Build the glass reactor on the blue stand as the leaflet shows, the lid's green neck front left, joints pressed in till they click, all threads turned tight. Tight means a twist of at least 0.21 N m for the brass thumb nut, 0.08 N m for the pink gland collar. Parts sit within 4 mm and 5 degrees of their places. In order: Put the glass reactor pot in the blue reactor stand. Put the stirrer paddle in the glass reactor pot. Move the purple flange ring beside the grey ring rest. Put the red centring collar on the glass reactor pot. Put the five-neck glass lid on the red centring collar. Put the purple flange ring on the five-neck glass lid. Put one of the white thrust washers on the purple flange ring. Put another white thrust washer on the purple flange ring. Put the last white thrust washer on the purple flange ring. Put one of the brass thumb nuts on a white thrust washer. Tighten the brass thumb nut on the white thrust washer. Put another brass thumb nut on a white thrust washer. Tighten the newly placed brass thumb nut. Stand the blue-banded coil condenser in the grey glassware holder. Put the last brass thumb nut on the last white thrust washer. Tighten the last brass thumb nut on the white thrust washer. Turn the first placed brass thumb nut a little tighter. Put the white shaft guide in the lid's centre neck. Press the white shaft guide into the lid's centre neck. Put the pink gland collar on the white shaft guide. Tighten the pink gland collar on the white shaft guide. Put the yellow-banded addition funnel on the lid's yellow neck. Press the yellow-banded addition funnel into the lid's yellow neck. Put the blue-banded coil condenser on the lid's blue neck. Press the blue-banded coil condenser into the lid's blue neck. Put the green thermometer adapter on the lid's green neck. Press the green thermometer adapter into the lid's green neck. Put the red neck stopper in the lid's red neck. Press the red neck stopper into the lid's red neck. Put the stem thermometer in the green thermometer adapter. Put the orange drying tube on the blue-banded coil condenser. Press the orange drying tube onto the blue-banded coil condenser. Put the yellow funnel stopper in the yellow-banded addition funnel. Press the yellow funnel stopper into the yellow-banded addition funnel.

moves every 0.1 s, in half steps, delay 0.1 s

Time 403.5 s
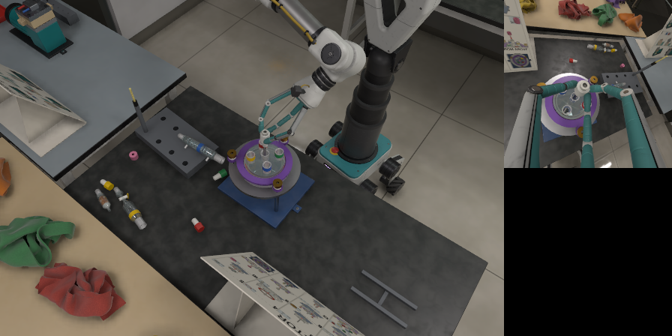C555 R504717428432572483479503598019t500470701i507503699m492503699e498637505

R504546499
R502538500
R502534500
R502530501
R504526501
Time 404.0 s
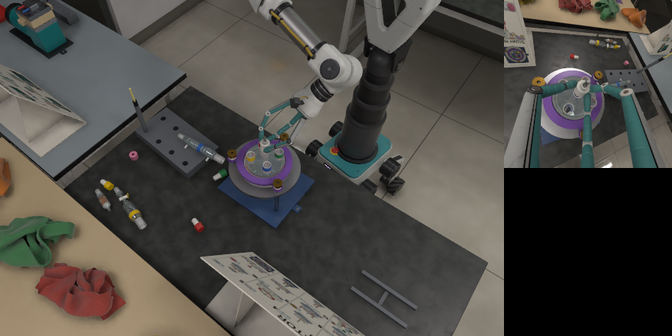C555 R504726428432572483479503598019t500469701i507503699m492503699e498642503

R504522501
R504514499
hold
hold
hold
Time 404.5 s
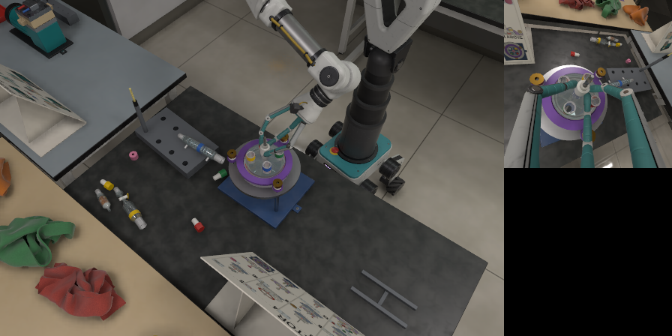C555 R504730428432572483479503598019t500469701i507503699m492503699e498644502

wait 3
Rt500491500i506504500m494504500
Ri505503499m495503499
Rt500491500
Rt500492499i503502500m498502500
Rt500498499i500501501m500501501
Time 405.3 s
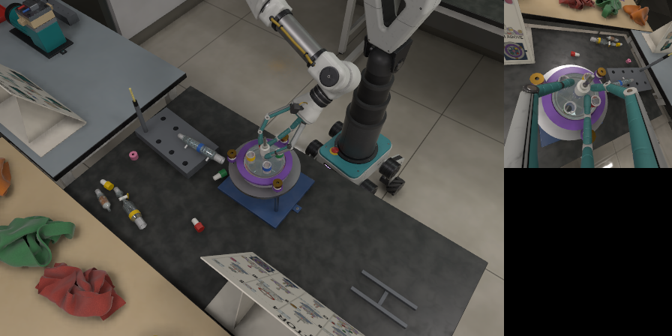C555 R504730428432572483479503598032t500460701i512505698m487506698e498644502

Rt500502499m501500501
Rt500504499i498500501
Rt500503499
Rm501500500
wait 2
R504488501t500506500i510506500m491506500
R506476501500502498500t500511500
